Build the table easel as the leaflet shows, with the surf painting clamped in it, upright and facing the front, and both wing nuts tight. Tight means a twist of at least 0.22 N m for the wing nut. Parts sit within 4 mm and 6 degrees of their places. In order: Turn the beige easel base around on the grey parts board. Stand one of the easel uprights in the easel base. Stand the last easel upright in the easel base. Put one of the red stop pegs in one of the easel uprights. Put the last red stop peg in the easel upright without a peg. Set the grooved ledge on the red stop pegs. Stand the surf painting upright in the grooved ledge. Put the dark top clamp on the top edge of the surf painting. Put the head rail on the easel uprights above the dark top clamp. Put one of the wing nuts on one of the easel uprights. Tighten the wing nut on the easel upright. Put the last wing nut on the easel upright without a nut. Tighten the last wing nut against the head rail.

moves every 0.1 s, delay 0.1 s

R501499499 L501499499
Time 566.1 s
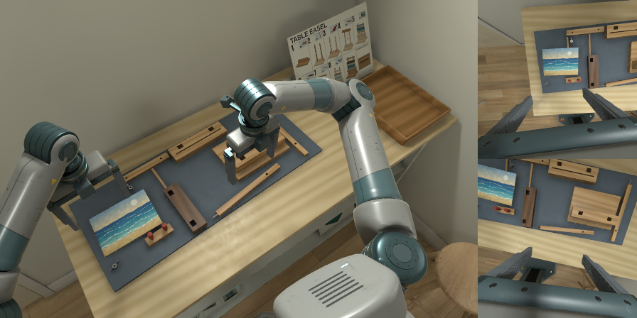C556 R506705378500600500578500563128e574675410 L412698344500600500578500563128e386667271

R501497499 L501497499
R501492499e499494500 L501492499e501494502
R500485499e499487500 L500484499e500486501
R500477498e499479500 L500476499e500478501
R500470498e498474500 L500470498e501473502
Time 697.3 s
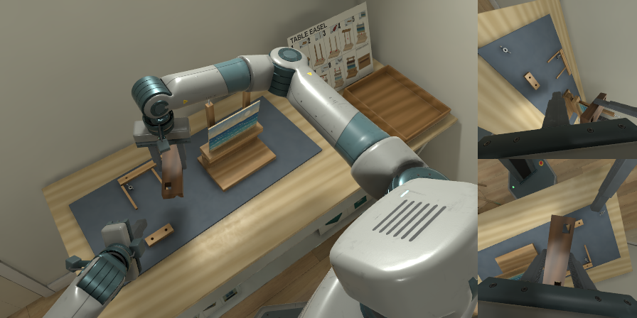C556 R452700378500600500400500494053e528651414 L435716345502568574490427567000e398661216

R509432515500524500500e512432498 L556501557498525533500
R518449529500524500500e523455504 L556500557498526533500
R525466545500524500500e531475510 L556501558497526533500
R531482559500524500500e540494516 L556501558496526533500
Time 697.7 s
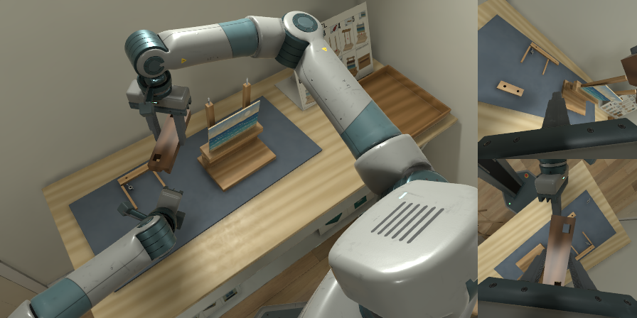C556 R455678385500600500403500524053e532627414 L455717366497569573540434564000e400659251

R535492568500524500500e542501517 L556501558496526533500
R537498572500524500500e543503516 L556501557495526533500
R538499572500524500500e542505514 L555501556495526532500
R538498571501524500500 L553501554495525531500
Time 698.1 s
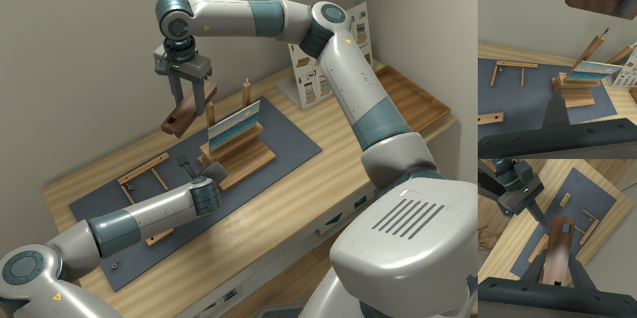C556 R467675409500600499414500551053e548626420 L474718387492571570580463547000e413648285

R537498570501524500500 L547500551496524528500
R534498564501522500500 L535500545497519523500
R529499556501519500500 L520499537498513516500
R520499541501514499500 L505499528499507509500
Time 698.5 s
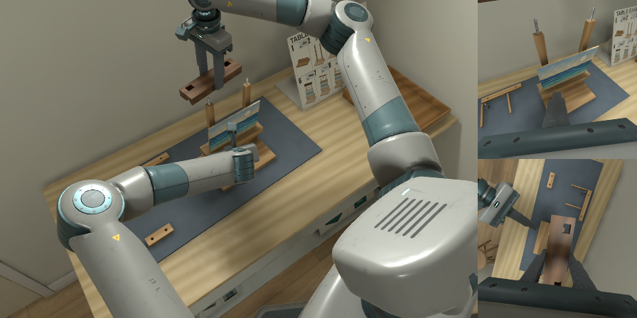C556 R480675434499600499432500573053e561628424 L490718406487571570597495524000e435637309

R513499526501510499500 L494498520
R506498512 L491498513500501501500
L493498507
R501500499 L497498503
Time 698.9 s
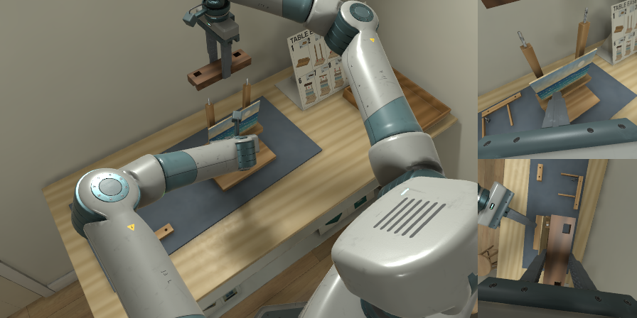C556 R484675444500600499441500581053e565628424 L488718414486571569598500519000e441635314

R501504498
R501510498
R500514498
R500513498
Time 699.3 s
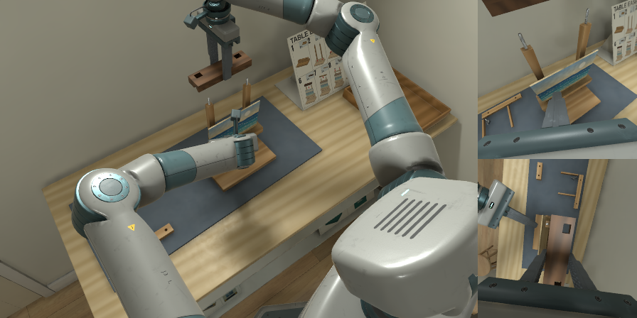C556 R485678444500600500441500581053e565629424 L488718414486571569598500519000e441635314

R500509498
R500504498
hold
hold
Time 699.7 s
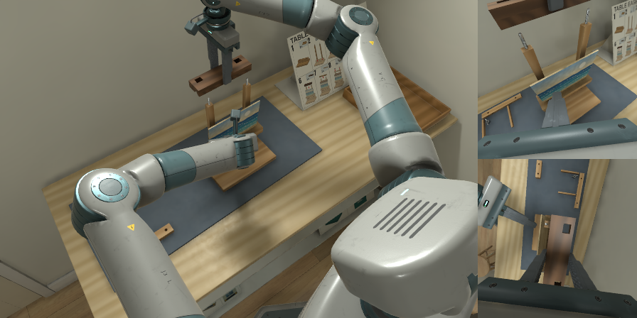C556 R485681444500600500441500581053e566631425 L488718414486571569598500519000e441635314

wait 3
R499498497 L499499498
hold
hold
R500498497
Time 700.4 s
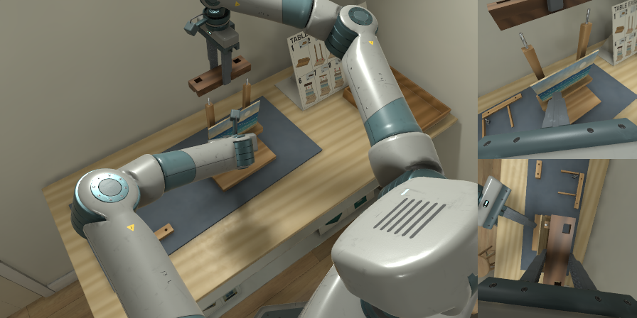C556 R484681444500600500441500581053e566631425 L488718414486571569598500519000e441635314

hold
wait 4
R501498497
R503498495
R505498492501500501500
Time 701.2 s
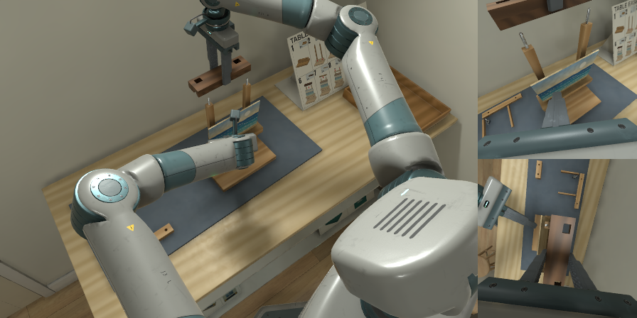C556 R484681444500600500441500581053e566631425 L488718414486571569598500519000e441635314

R507498489
R509498486502500501500
R510498484
R511498483502501501500
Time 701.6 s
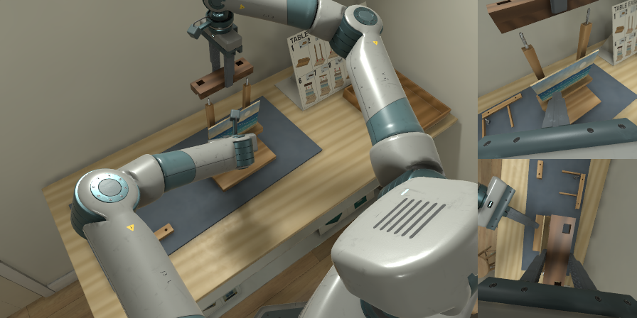C556 R486681441499600501441498581053e569631425 L488718414486571569598500519000e441635314

R511499483
R511499484501500502500
R509500485501500502500
R507503489502500502500
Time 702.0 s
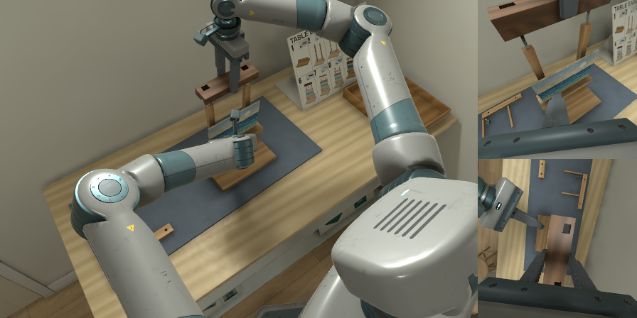C556 R490681436497600503441496581053e575632426 L488718414486571569598500519000e441635314

R504506492503500502500
R501509495504500503500
R500510497504500503500e507504501
R501510499504500503500e508502500
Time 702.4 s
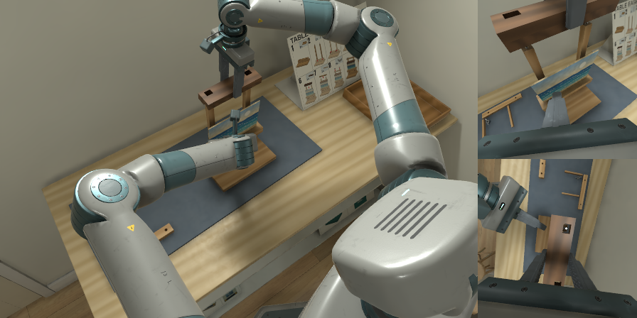C556 R492684433494600507442491581053e579633426 L488718414486571569598500519000e441635314

R501509498504500503500e506502500
R501506498e504504500
R500503498502500501500
hold
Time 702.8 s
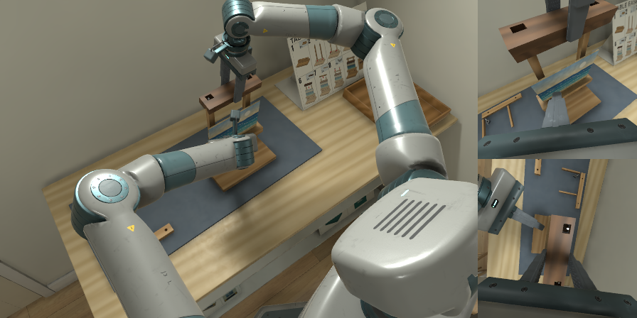C556 R492687433491599511442485580053e582634426 L488718414486571569598500519000e441635314

hold
R500498499
hold
hold
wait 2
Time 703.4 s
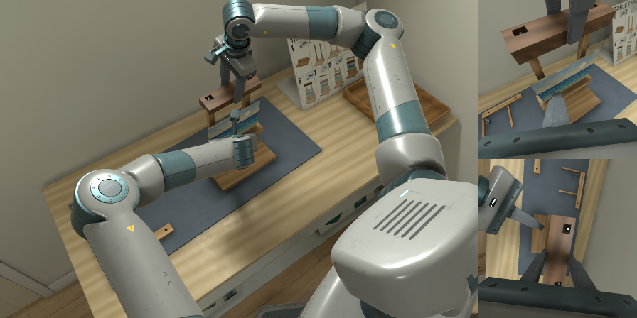C556 R492688433491599512442485580053e582635426 L488718414486571569598500519000e441635314

R500499498
R500501498501500501500
R500502498
R501503498
R500502498
R500502499
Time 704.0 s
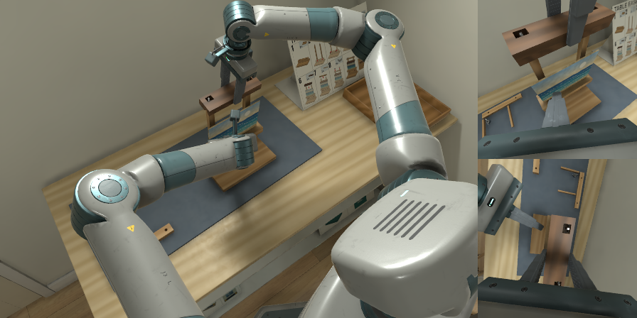C556 R492689433490599513442484580053e583635426 L488718414486571569598500519000e441635314

R499500500499500499500
R499499500498500498500
R498498500495500496500
R499498499492500494500
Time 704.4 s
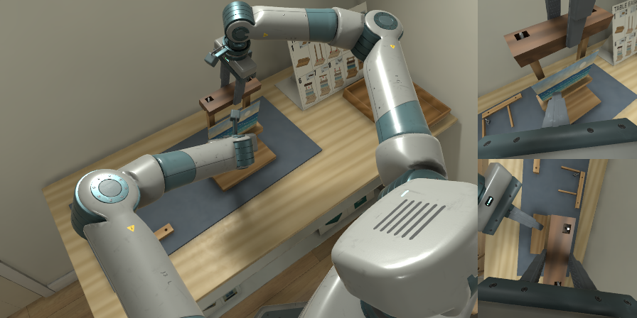C556 R492690434491599511442485580053e582635426 L488718414486571569598500519000e441635314

R499499499491500494500
R500500498493500495500
R501501498496500497500
R502501497
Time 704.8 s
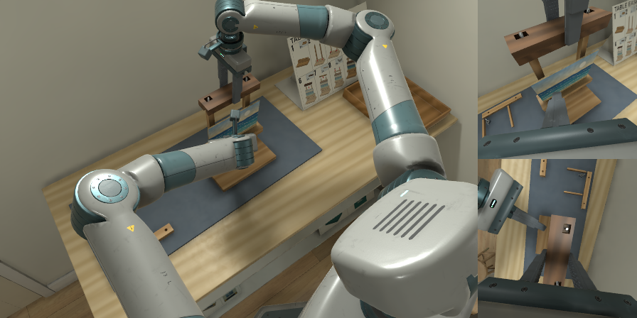C556 R491690434498600502441497581053e577635426 L488718414486571569598500519000e441635314

R501501497
hold
hold
R500499499
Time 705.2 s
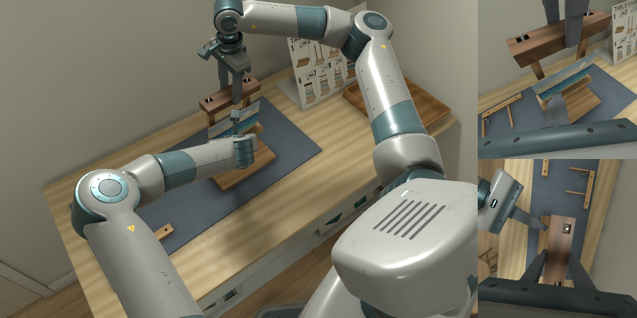C556 R491691433499600500441499581053e576636426 L488718414486571569598500519000e441635314

hold
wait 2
R500500498 L499498499
R500503498 L498498501
R500508498500501499500 L496499503
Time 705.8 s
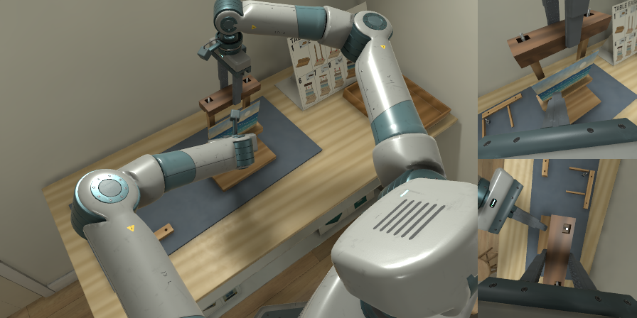C556 R491691434499600500441499581053e576636426 L488718414486571569598500519000e441635314

R500513498 L494499506
R500517498499500499500 L493500507
R501518498 L493499507
R501518498 L494499506
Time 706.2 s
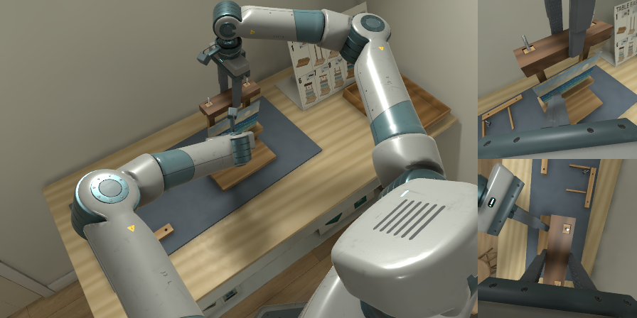C556 R491696434500600500442500581053e576638427 L486718416486571569598500519000e441636314

R501516498 L496498505
R501513498 L497498504
R500508498 L497499502
L498499501
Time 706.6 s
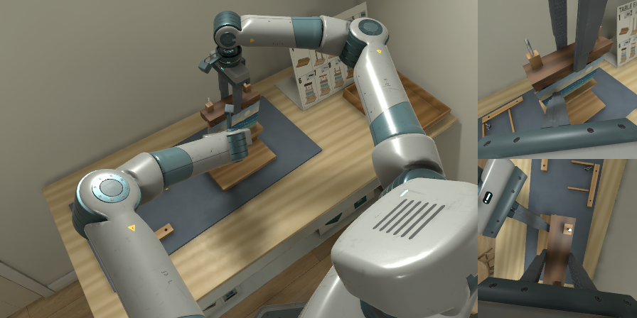C556 R491702434500600499441501581053e576641427 L484718419486571569598500519000e441636314

R500500498
hold
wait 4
R500499499 L500499499500500499500
R500500499
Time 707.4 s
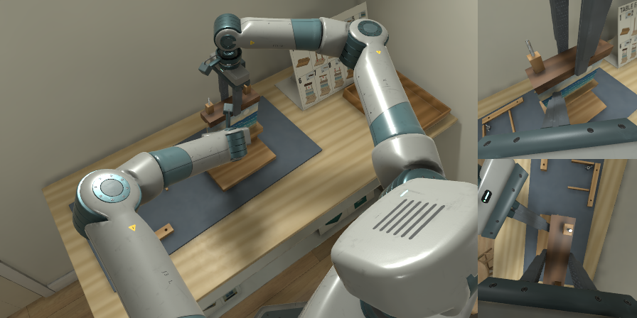C556 R491704434500600499441501581053e576641427 L483718420486571569598500519000e441636314

R500501499 L499499499
R500502499
hold
R501501498
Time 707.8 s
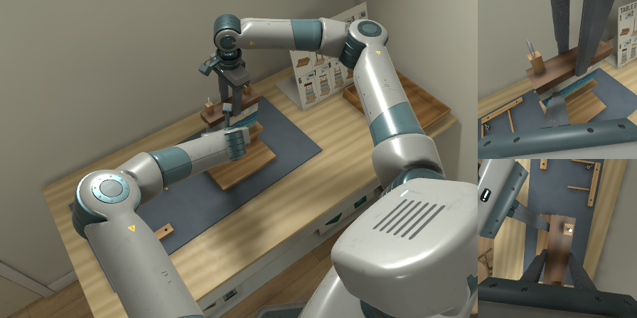C556 R491704434500600499442501581053e576642427 L483718420487571569598499519000e441636314

R501501498
L500498499
hold
hold
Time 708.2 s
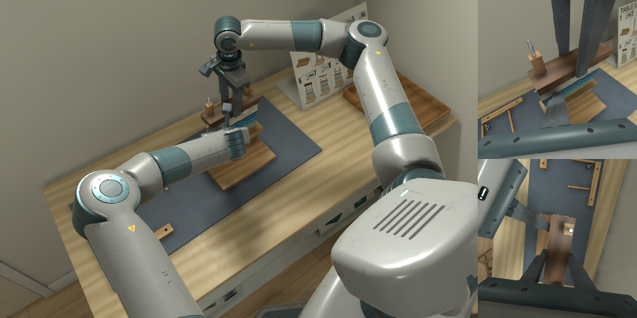C556 R491706434500600499442501581053e576642427 L483718420487571569598499519000e441636314

L500499499
hold
L500499499
L500499499
hold
R500500499
R500501499 L501499497
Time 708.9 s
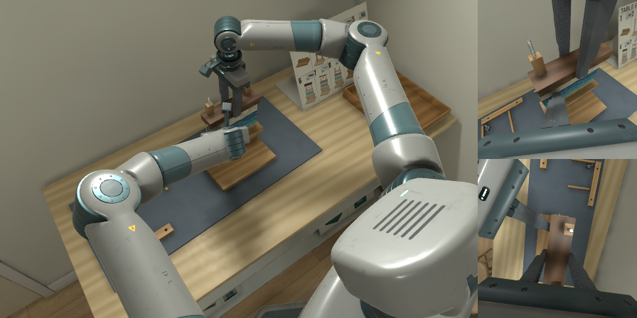C556 R491706434500600499442501581053e576642427 L483718420487571569598499519000e441636314

R500502498
R500502498 L502498496
R500503498
R500503498 L502498496
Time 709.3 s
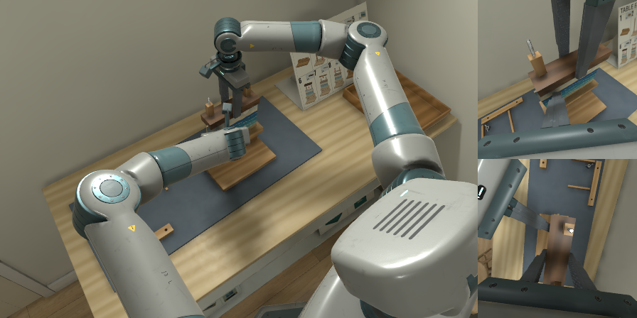C556 R491707434500600499442501581053e576643427 L483718420487571569598499519000e441636314

R500503498 L501499496
L501499496
R500501499 L501499497
hold
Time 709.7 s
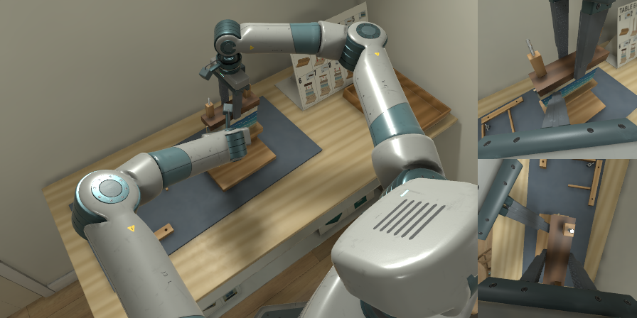C556 R491708434500600499442501581053e576643427 L483718419487571569598500519000e441636314

hold
hold
R500499499
hold
hold
hold
R500498498
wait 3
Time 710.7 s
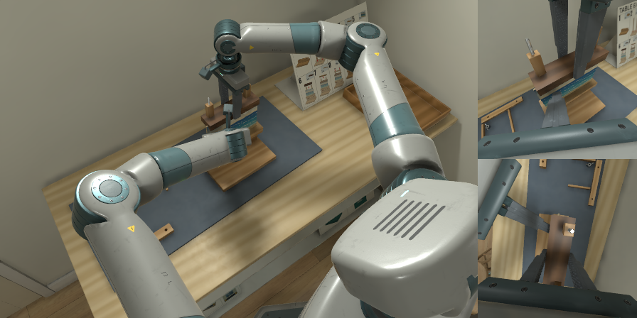C556 R491708434500600499442501581053e576643427 L484718419487571569598499519000e441636314

R500498498500500500516
R500499498
hold
hold
hold
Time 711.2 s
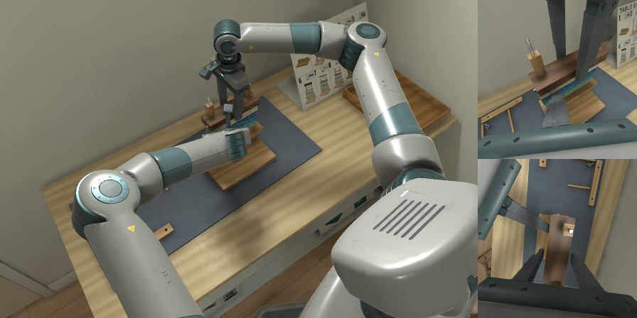C556 R491708434500600499442501581069e576643427 L484718419487571569598499519000e441636314

hold
hold
hold
R501499499
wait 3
R500496498 L501495495
R500492498 L501490490
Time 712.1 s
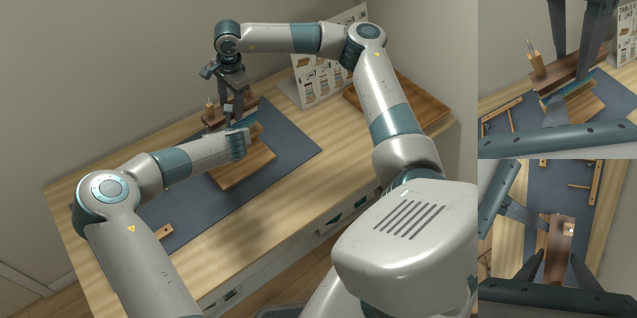C556 R491708434500600499442501581069e576643427 L484718419487571569598499519000e441636314

R500482498 L502482482
R500472498 L503477477
R500462497 L504478477
R500455497 L504483483
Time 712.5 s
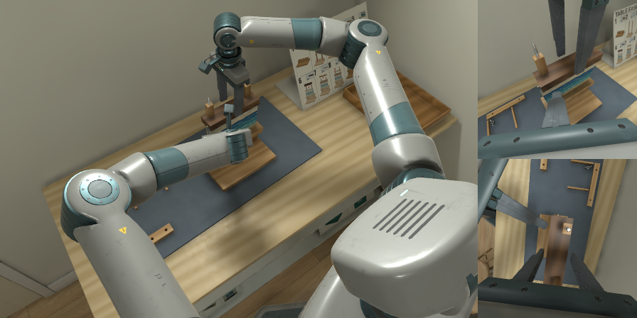C556 R491702434500600499442501581069e576641427 L485712413487571570598499519000e439632311

R501447498 L502491490
R501443498
R501449499
R500461498
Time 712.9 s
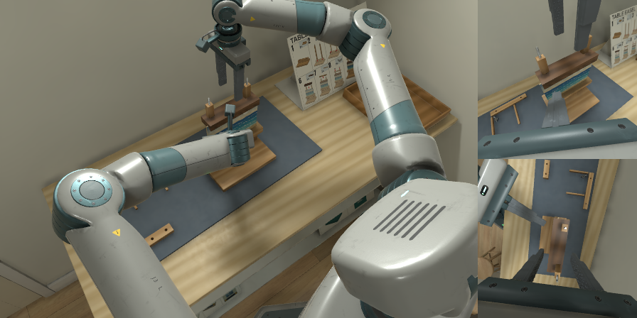C556 R491683434500600499442501581069e575634426 L485709410487571569598499519000e437628309

R500477498
hold
hold
hold
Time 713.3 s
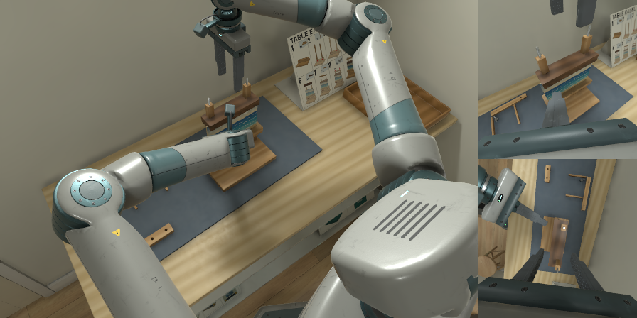C556 R491676434500600499442501581069e573630425 L485709410487571569598499519000e437628309

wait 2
B500499497
B500496486
B500491472
L503499500 B499486458
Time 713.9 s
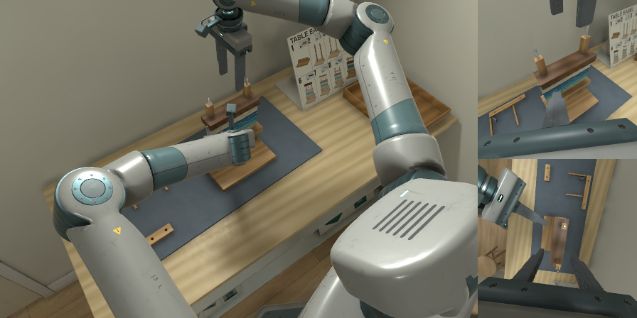C556 R494676435501600499443501582069e576630426 L487709412488571570598499518000e438628312

B499482446
B499480436
B498478429
B498477426
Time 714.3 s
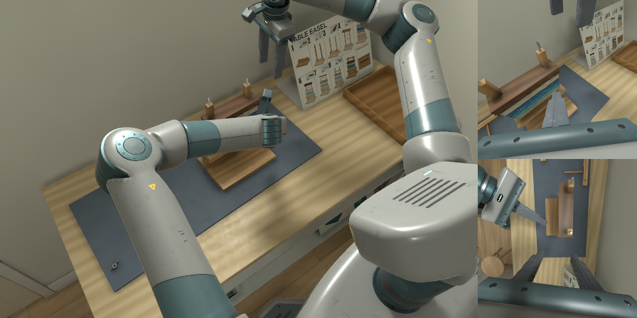C556 R527676448500600499456501590069e606630426 L517709426499571571600499502000e452628334

B498477428
R499498497501500500500 B498479432
B498481438
B499484448
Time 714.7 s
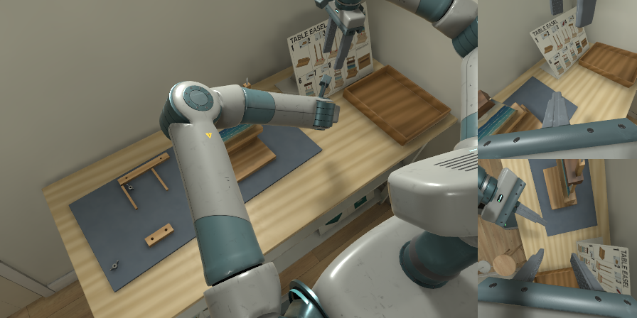C556 R574676456500600499476501597069e646630418 L559709437513571569598500481000e477628361

B500487461
B500492476
B500497490
hold
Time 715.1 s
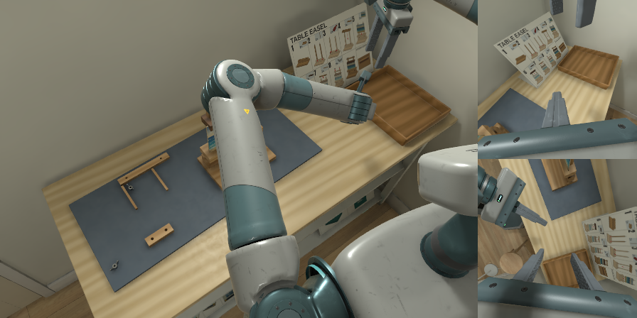C556 R601676456499600500488500599069e668630410 L584709439521571567595500470000e493628374

hold
hold
R503499499
hold
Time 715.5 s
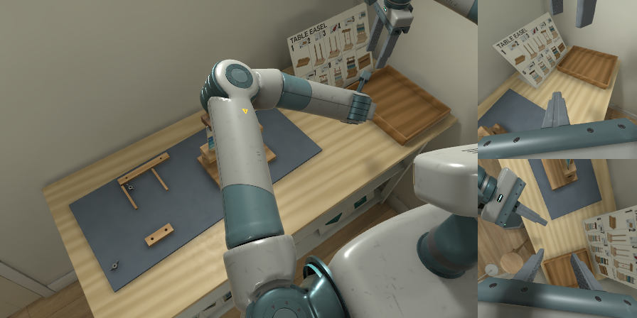C556 R600676456500600500488500599069e668630409 L584709439522571567595499469000e493628374

hold
hold
hold
hold
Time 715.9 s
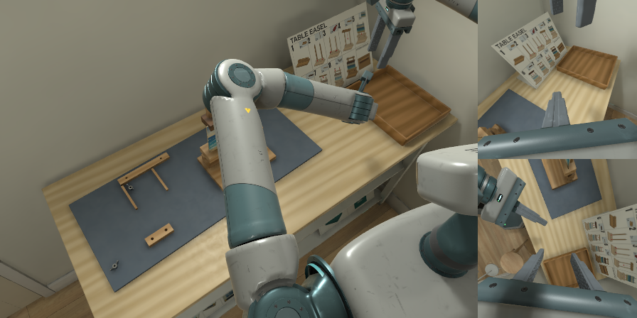C556 R601676456500600499488501599069e669630409 L585709439522571567595499469000e494628374

hold
hold
L493500496499498499540
L483501493497495497540
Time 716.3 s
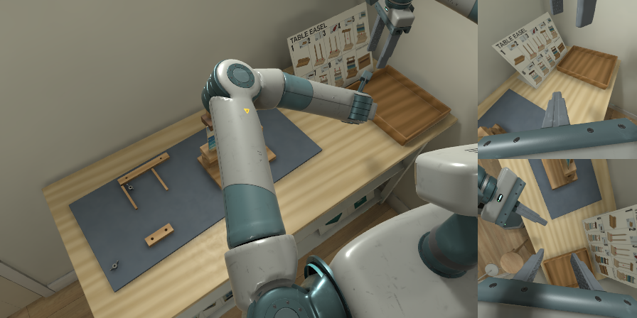C556 R601676456500600499488501599069e669630409 L584709439522571567595499469000e493628374

L466504488494490494540
L451507484492485491512
L436510479489480488500
L427512475487477486500
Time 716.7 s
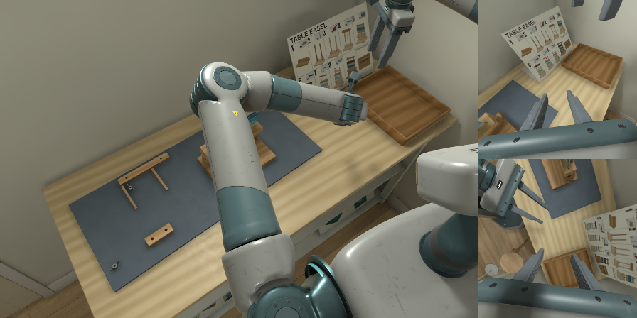C556 R601676456500600499488501599069e668630409 L575711436520573565598492480048e485630372

L422513473486476485500e433512474
L421513472485475485500
L421513472485475485500
L421513472485475485500
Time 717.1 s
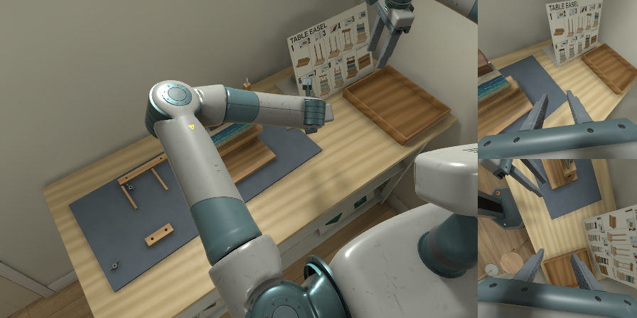C556 R601676456500600499488501599069e669630409 L548715427516580558596474511048e461634364

L420513472486474486500
L420512473486473488500e444509453
L420512473487472489500e452505453
L421512473487472491500
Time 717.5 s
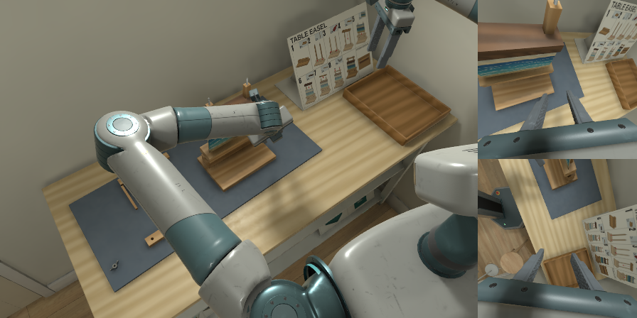C556 R601676456500600499488501599069e669630409 L520720418514587548581462545048e438639348

L421512472487472491500
L420512472487471492500
L420512472487471492500e468506452
L421512472488471493500e473504454
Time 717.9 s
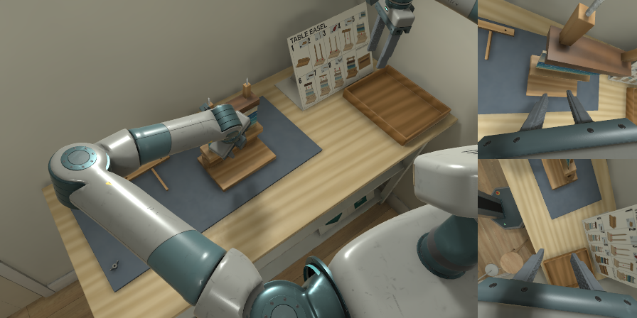C556 R601676456500600499488501599069e669630409 L492725408510592537555464575048e423641329

L421513475488471493500e477504457
L422514478488470494500
L423516488488470495500
L425519498489470496500
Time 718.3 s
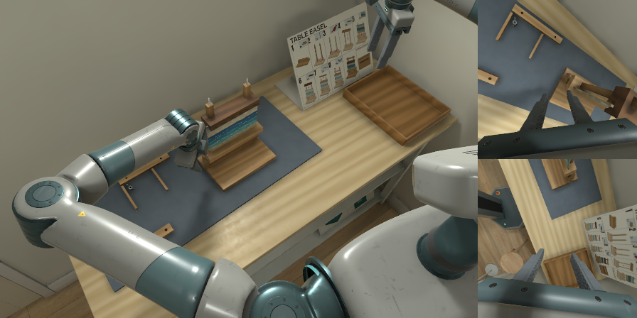C556 R601676456500600500488500599069e669630409 L464729400507596526522473594048e414643313

L426523510490470498500
L427526519490469499500e509512521
L429527524490469500500e516513534
L431526525491470501500
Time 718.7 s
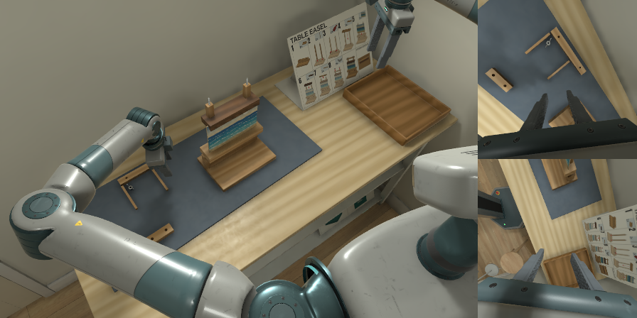C556 R601676456500600500488500599069e669630409 L437737402504599515484486598048e413647312

L438524523492473501500
L446522520493477502500
L455522517494481502500
L467524513496486502500
